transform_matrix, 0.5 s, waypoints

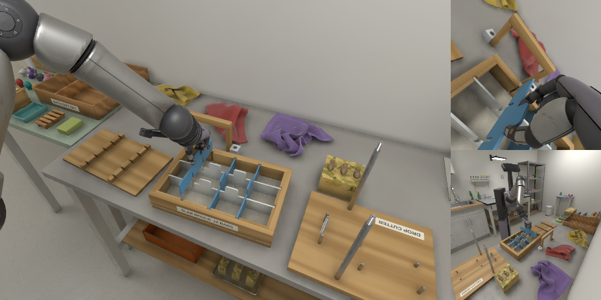R 307 -535 130, -3 3 -100, 81 -59 -4, 20, tips 12 16 104, 12 60 105, 6 38 53, -9 37 47. Base. Camera -239 -484 651, 71 -17 -68, -25 -97 -2
matrix: 0.589 0.808 -0.029 0.307 0.808 -0.588 0.027 -0.535 0.004 -0.039 -0.999 0.130; gripper: 0.020; thumb: 0.012 0.016 0.104; index: 0.012 0.060 0.105; middle: 0.006 0.038 0.053; ring: -0.009 0.037 0.047
base: 0.000 0.000 0.000

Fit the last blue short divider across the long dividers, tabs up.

matrix: 0.588 0.808 -0.040 0.309 0.809 -0.587 0.038 -0.536 0.007 -0.054 -0.999 0.113; gripper: 0.005; thumb: 0.013 0.026 0.102; index: 0.014 0.050 0.103; ring: -0.009 0.036 0.047
